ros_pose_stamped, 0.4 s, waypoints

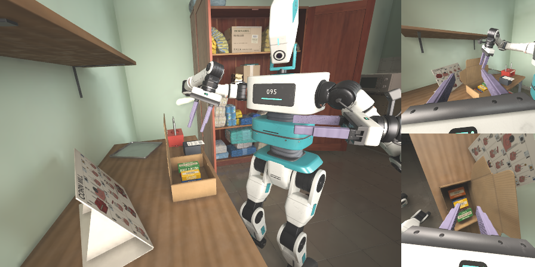R 449 -181 1083, 35 -16 -92, 57 -75 34, 49. L 374 223 1147, 46 -89 1, -88 -46 9, 81. Base. Camera 910 451 1296, -58 -76 -30, -78 62 -6
right_pose: {position: {x: 0.4491, y: -0.1811, z: 1.0828}, orientation: {x: 0.924, y: 0.330, z: 0.141, w: 0.136}}
right_gripper: {position: 0.0491}
left_pose: {position: {x: 0.3737, y: 0.2235, z: 1.1475}, orientation: {x: 0.617, y: -0.338, z: 0.591, w: 0.396}}
left_gripper: {position: 0.0810}
base: {forward: 0.0000, left: 0.0000, turn_left: 0.000}

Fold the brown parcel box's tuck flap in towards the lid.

right_pose: {position: {x: 0.4489, y: -0.1809, z: 1.0829}, orientation: {x: 0.924, y: 0.329, z: 0.140, w: 0.137}}
left_pose: {position: {x: 0.3735, y: 0.2238, z: 1.1475}, orientation: {x: 0.617, y: -0.337, z: 0.592, w: 0.394}}
base: {forward: 0.0000, left: 0.0000, turn_left: -0.209}
